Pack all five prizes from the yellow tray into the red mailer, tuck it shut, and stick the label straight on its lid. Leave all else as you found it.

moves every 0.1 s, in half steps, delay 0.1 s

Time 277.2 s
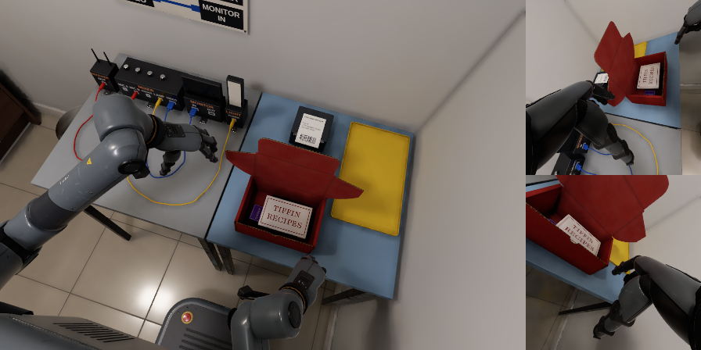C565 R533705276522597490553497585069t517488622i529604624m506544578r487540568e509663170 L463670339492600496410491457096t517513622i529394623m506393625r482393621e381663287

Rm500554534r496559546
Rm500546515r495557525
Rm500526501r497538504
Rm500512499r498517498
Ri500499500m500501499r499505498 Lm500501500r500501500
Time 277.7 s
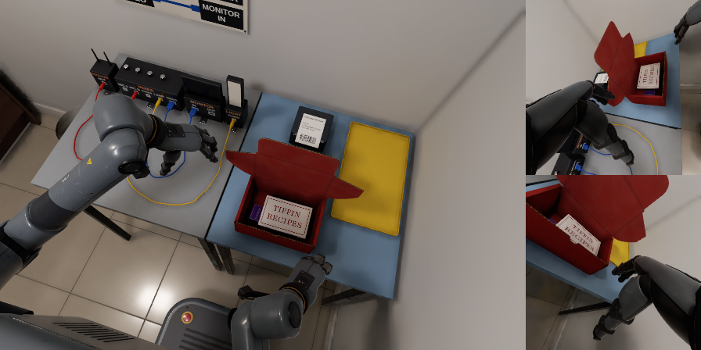C565 R533705276522597490553497585096t516487622i529604624m506604625r482602622e509663170 L464670339492600496410491457096t517513622i529394623m506393625r482393621e381663287

R506492510496486500500t500505502i499494501m500492500r501494499 L502504499501510502500t500495502i499506501m500506500r501506500
R513480527489462501500t500511501i499490500m500487500r501489500 L507508496499528503500t500489502i499511501m500512500r501511500
R522468543484440504500t500512501i499491499m500487500r501488500 L513512495498542505500i499511501m500512500r501512500
R528460555478424505500t500511500m500488500r501488500 L517516497501550506500t500489500i499512500m500512500r501512500
R530454561475416505500t500506499i499494499m500488500r501488500 L517518497501556506500t500490500i499512500m500512500r501512500
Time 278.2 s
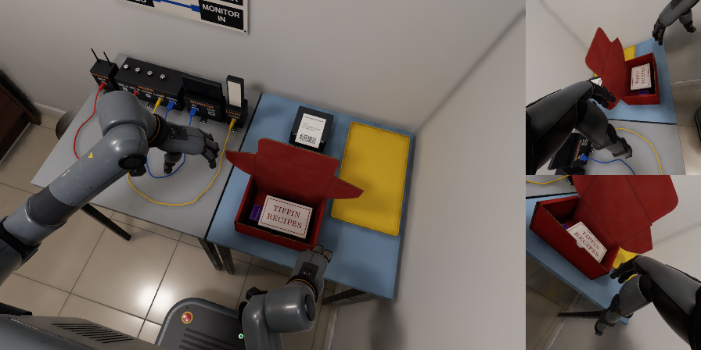C565 R535701281523597489530504595080t516496624i528592626m506593624r483595621e520665175 L465672338489599498404489475083t517503624i528405625m506404625r483404621e381662290

R530452561475414505500t500506499i499490500m500488500r501488500 L519516497501560506500t500490500i499511500m500512500r501512500
R530452561475414505500t500510500i499488500m500488500r501488500 L521512500503562505500t500489500i499511500m500512500r501512500
R530452561475412505500t500512500i499488500m500495500r501490500 L521510504507564505500t500490500i499511500m500512500r501512500
R531452560475412505500t500511500i500495500m500495500r500495500 L525506511511562503500t500490500i500505500m500505500r500505500
R533454559480412504500t500510500i500495500r500497500 L528500517514562501500t500492500i500505500m500505500r500504500
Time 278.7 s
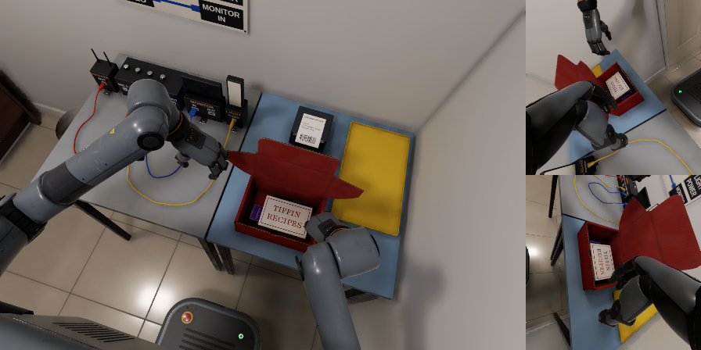C565 R543689297530595488452526584050t517511624i526578625m506576624r485576621e552663200 L470676338485598509406483530049t517488624i526422625m506422625r485423621e385656299

R532458558485412502500t500501500i500498500e552458606 L530496520518562499500t500491499i499507499m500504499e534478532
R533462555488412500500t501506499i499493499m500496499e542454596 L528494521517562497500t499500500i500502500m500502500
R533468551496410497500t500502500i500499500m500499500e547436577 L529492523519562497500t500495499i500503500m500502500
R533474548503410498500t500506500i500498500m500499500e544434558 L530492525519562497500t500501500i500498500m500499500
R535480542510412497500t500501500i500502500m500501500e536434544 L530492525519562497500
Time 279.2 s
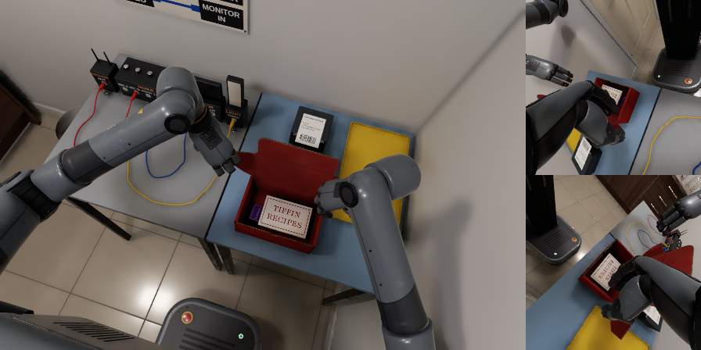C565 R552678313535594503407534516035t517520623i526571624m506572624r485573621e568649227 L478675344498595530437475574035t517480624i526428625m506427624r485426621e394649309

R538484540514412497500m500501500e525448532 L531492526521560497500m500499500
R538488540519412497500t500498500 L527496524519558497500
R536490540520412498500t500499500 L522502520517556497500
R530498534520416498500 L518508515517550497500
R520510528517422497500 L516514512514544497500
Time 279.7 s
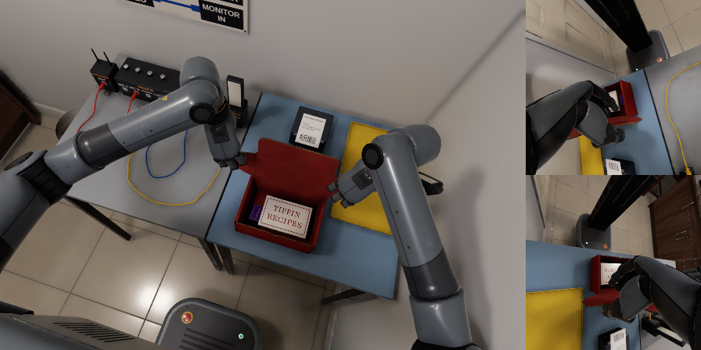C565 R562674325518590540425539447035t517521623i526573624m506573624r485573621e574637237 L486674351521589541484461591036t517479623i526427624m506427624r485426621e401641315

R509518520514434497500 L511516508512538498500
R501520513512450498500 L507514505511532499500
R497516506509470500500 L504512503508520498500
R497508502504488500500
hold
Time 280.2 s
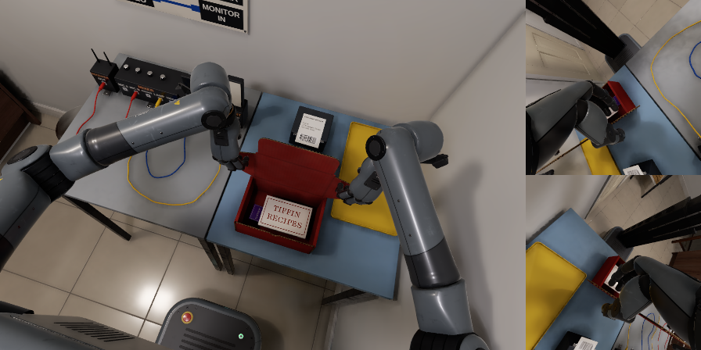C565 R563678331493584554461548421035t517521623i526573624m506573624r485573621e574635239 L490678354536584541513452587036t517480623i526427624m506427624r485426621e402640316

hold
hold
Re495510503
Re485524506
Re479532507
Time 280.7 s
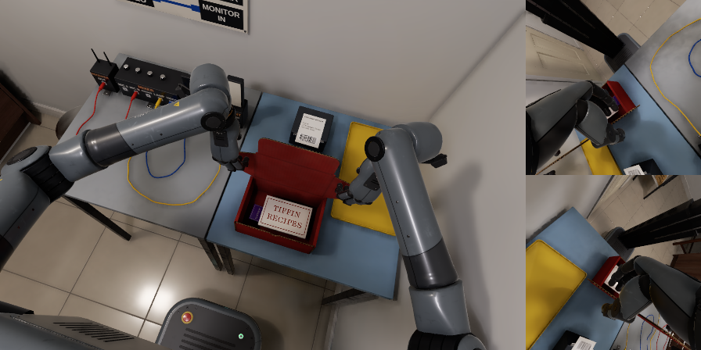C565 R563678331493584555462548421035t517521623i526573624m506573624r485573621e573636239 L490678353536583541513451587036t517480623i526427624m506427624r485426621e402640316

hold
hold
hold
R504514503494498501500t500505500i500496500m500496500r500495500 L503516501495502503500t500495500i500504500m500505500r500505500
R507530505489496501500e504484520 L505532502489502504500
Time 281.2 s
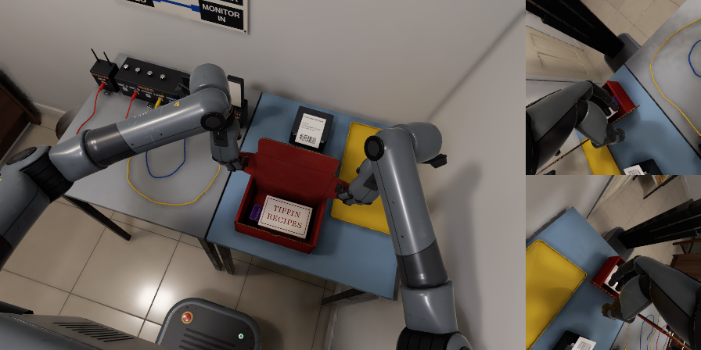C565 R563678331493584554462548421035t517521623i526573624m506573624r485573621e571640240 L490678353536584541513452587036t517479623i526427624m506427624r485427621e402640316

R506536506488496502500i500496500m500496500r500495500e508474518 L505538504489502504500i500504500m500505500r500505500
R505532504490498503500t500504500i500496500m500496500r500495500e507476517 L502534503490502503500t500496500i500504500m500505500r500505500
R503522501492498502500i500496500m500496500r500495500e501488511 L500522500494502501500i500504500m500505500r500505500
R501512497t500503500i500496500m500496500r500495500 L499510498496502500500t500496500i500504500m500505500r500505500
Rt500503500i500496500m500496500r500495500 L499504498t500496500i500504500m500505500r500506500
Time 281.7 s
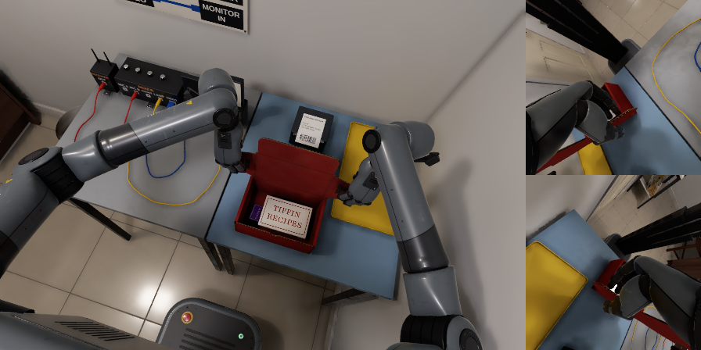C565 R565686332490588546464539416022t517527623i525566624m506566624r486564621e571636245 L491687354535588533516460590021t517473623i525434624m506435624r486435621e406641315

Rt500504500i500496500m500496500r500495500 Lt500496500i500504500m500505500r500505500
Rt500504500i500496500m500496500r500495500 L500500500t500496500i500504500m500505500r500506500
Rt500504500i500496500m500496500r500494500 Lt500496500i500504500m500505500r501506500
Rt500504500i500496500m500496500r501494500 Lt500496500i500504500m500505500r501506500
Rt500504500i500496500m500496500r501494500 Lt500496500i500505500m500505500r501506500
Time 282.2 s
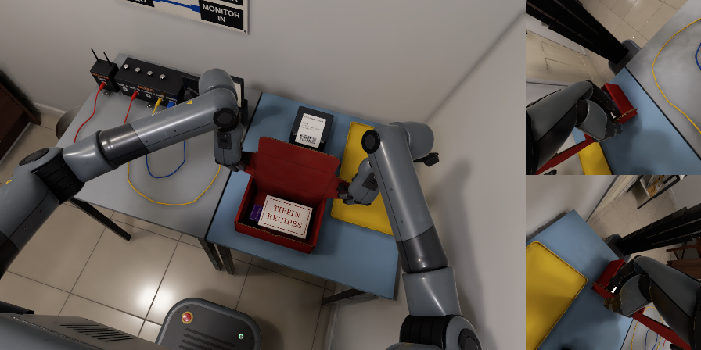C565 R564687332490588546464539416011t517533623i525560624m506560624r487557621e571636245 L491687354535588532516461590009t517467624i525440625m506443625r487444621e407641315

Rt500504500i500496500m500496500r500499499 Lt500495500i500505500m500505500
R499500498500502500500t500504500i500496500m500496500 L499500498500498500500t500501500i500505500m500501500
R498500497498510501500t499500500i500495500m500495500 L500500496498490501500t500501500i500505500
R495500491498522501500t500501500i500498500m500499500 L499500489498478501500t500492498i500503499m500503499r500502499
R489500483497542502500t501508498i500498499m500499499 L500500479496458500500t501483495i500505497m500505498r500503499
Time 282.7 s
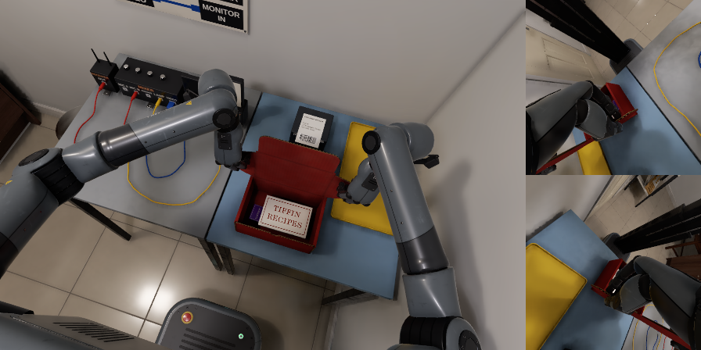C565 R564687331492589546459539417003t517535624i524554625m506555625r487555621e571636244 L491687353532589533512461591004t517467624i524447625m506446625r487448622e406641315

R480500477496560505500t502517494i500495497m500498498r500499500 L502500471495440498500t502478492i500507496m500506497
R471500473496574505500t502520492i499492496m500496498r500498499 L507500464495426498500m500506497r500504498
R465500474498582505500t502518493 L512500459494416497500t503481493m500507496
R460502477502588508500i499492497m500494498r500497499 L519502460496412493500i499507497m500507497
R457504480503590510500 L523504460498410492500e495550455
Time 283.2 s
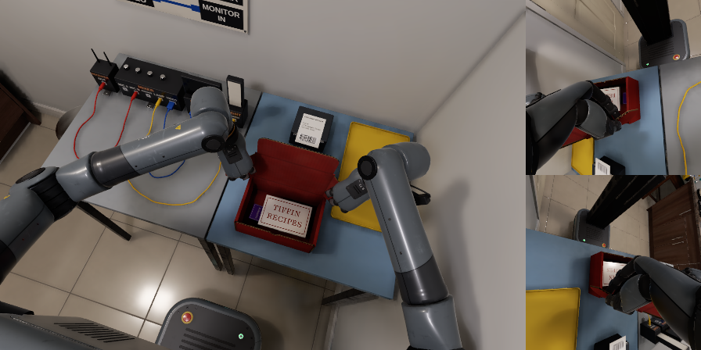C565 R558687325517590540416535457000t517538623i524553624m506556624r487555621e572641234 L491687344509590542454466582000t517463623i524447624m506447625r487448621e401649310

R455506481509588511500 L528506459502410487500e503552448
R456506486513586511500 L531508462505412484500e506550444
R460508490517578511500 L530510467508422482500e509546447
R465508494518566508500 L525510475510434485500e513540449
R475506496515546506500 L517510481510454490500
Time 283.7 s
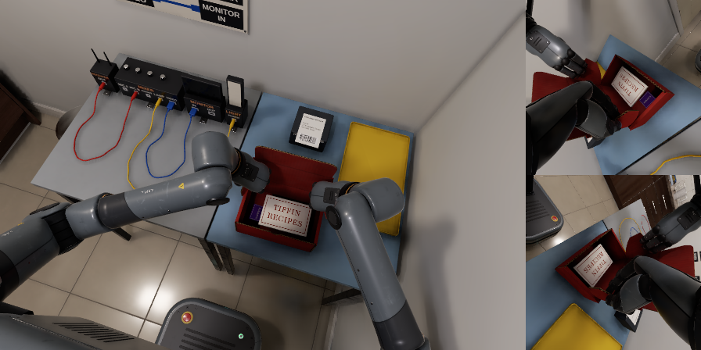C565 R547689320536589528411525537000t517538623i524553624m506555625r487556621e565653215 L499688335486589543405476518000t517463623i524448624m506447625r487448621e403664294

R486504499511530503500 L512508489508472493500
R493502499 L504506495504486495500
L499506498502496499500
R500500500500502500500t503516494m500494497r500495498
L500504500
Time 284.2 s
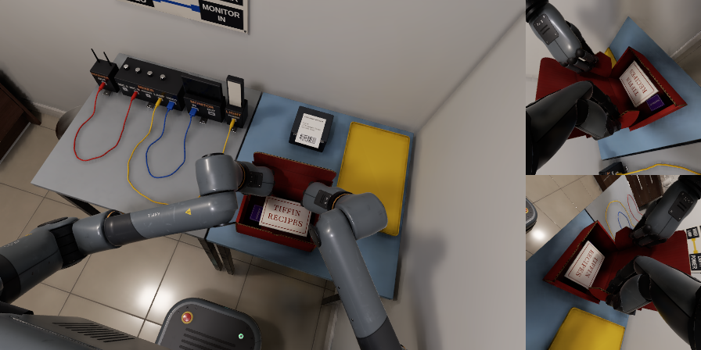C565 R545689320539588527416521550000t517538623i524553624m506555625r487556621e563656212 L500689333483588544402480504000t517463623i524448624m506447625r487448621e404666290

hold
hold
R499504494506498499500 L495508491504498500500
R495510487513496495500 L489514481512496498500
R491518475523496492500 L486524471525496495500
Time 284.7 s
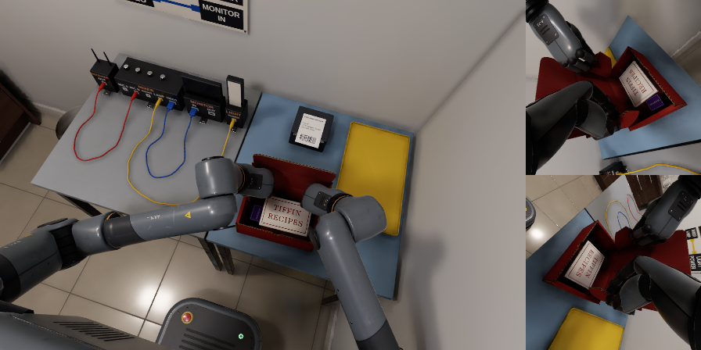C565 R544690319539586532416520550000t517538623i524553624m506555625r487555621e562656208 L500690331484586548402481502000t517463623i524448624m506447625r487448621e402667288

R489526467534498490500 L486532467533498493500t503483494m500507496
R489534463540500489500e441518398 L485540465539500492500
R490538465544502489500 L485546465544500489500
R491544468544502489500 L487550468544500489500
R492546473543500487500 L488554470544500489500
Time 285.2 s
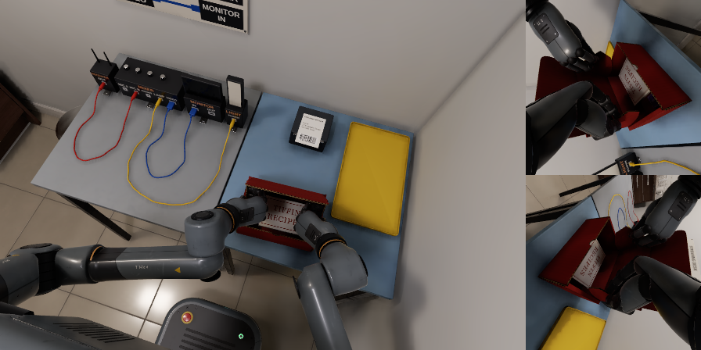C565 R542698312546569557417510554000t517538623i524553624m506555625r487555621e551659188 L498697324490568573401490496000t516463623i524448624m506447625r487448621e393671279

R494546476541500487500 L489554476543500490500
R495542482537500489500 L492550482536500491500
R496530489527500492500 L493540488527500494500
R499518494518500495500 L496528493517500497500
R501508497 L496518497
